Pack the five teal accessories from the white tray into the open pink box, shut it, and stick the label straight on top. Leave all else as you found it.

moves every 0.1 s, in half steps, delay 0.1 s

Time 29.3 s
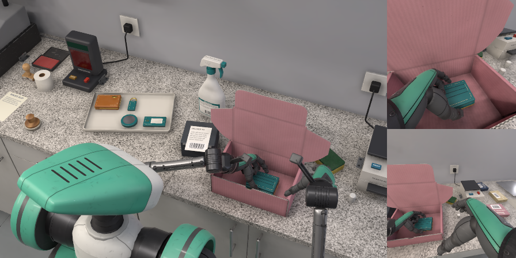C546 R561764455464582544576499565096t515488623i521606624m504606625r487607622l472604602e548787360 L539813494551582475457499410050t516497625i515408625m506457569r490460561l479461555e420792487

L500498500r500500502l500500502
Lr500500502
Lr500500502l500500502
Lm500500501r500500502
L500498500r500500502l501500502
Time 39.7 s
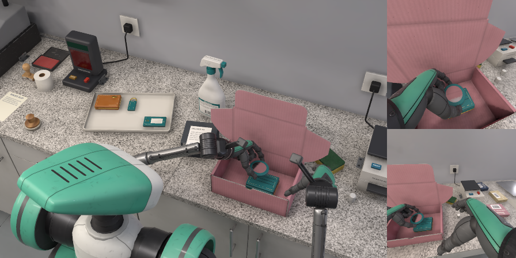C546 R561764455464582544576499565096t515488623i521606624m504606625r487607622l472604602e548787360 L536800495551582474457498410039t516490624i515417626m506455563r490457556l478458550e419787490

L514548494
L509538496
L505524496
L504512497
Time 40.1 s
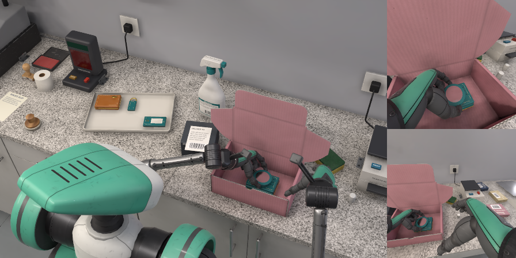C546 R562765455464582544576499565096t515488623i521606624m504606625r487607622l472604602e548787360 L539810494551582474457498410039t516490624i515417626m506455563r490457556l478458550e420791488

L501506498
hold
Lt500485499
hold
Lt500493500i501507500
Lt501500500i500500501
Lt500501500i500499500
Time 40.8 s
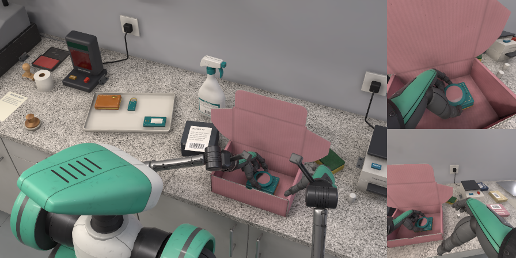C546 R561764455464582544576499565096t515488623i521606624m504606625r487607622l472604602e548787360 L539810494552582475457499409040t516490624i516416626m506455563r490457556l478458550e420791487

Lt500501500i500499500
Lt500502500i500498500
Lt500503500i500497500
Lt499507500i500493500m500501504r500501504l500501503
L500498500m500502507r500501503
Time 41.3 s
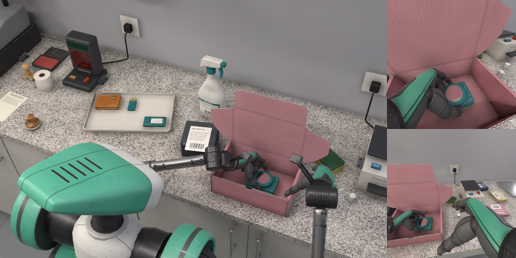C546 R561764455464582544576499565096t515488623i521606624m504606625r487607622l472604602e548787360 L539811494551582475458499409044t517493624i516413626m506455563r490457556l478458550e420791487

Lt498504500m500502507r500502507l501502506
Lm500500506r500501504l501501503
Lm500500505l501502503
Lr500500502l501501503
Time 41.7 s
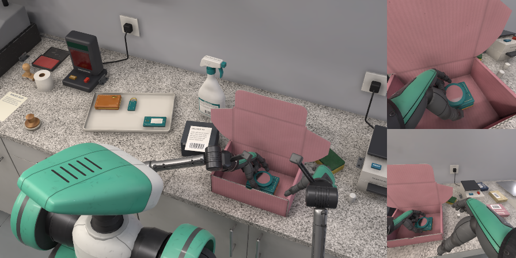C546 R561764455464582544576499565096t515488623i521606624m504606625r487607622l472604602e548787360 L539811494551582475457498409052t515499625i516407626m506457571r490459562l478460556e420791487

Li499500499
Lr500500502
L500498500r500500502l500500501
hold
L497488501
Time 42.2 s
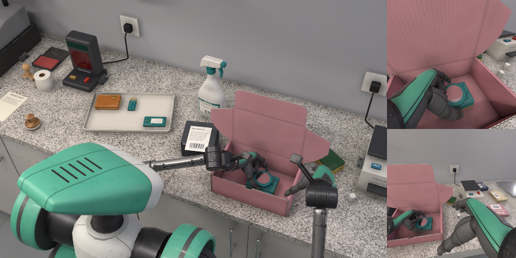C546 R561764455464582544576499565096t515488623i521606624m504606625r487607622l472604602e548787360 L539810494551582475457499410052t515499625i515408625m506457574r490459565l479461559e420791487

L491470504
L482446504
L472422501e489472521
L457412500500496500500e482470527
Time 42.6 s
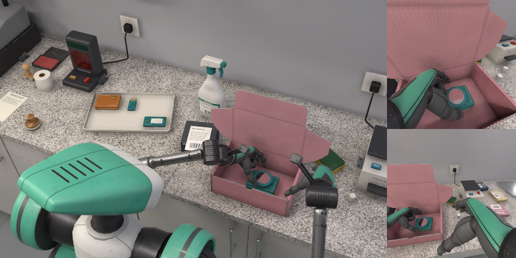C546 R562764455464582544576499565096t515488623i521606624m504606625r487607622l472604602e548787360 L537802495551582475457499410052t515499625i515408625m506457574r490459566l479461559e420790488

L443418502500492500500e471478525
L426442513500492500500e455490526
L414464532500492500500
L407486548499492502500
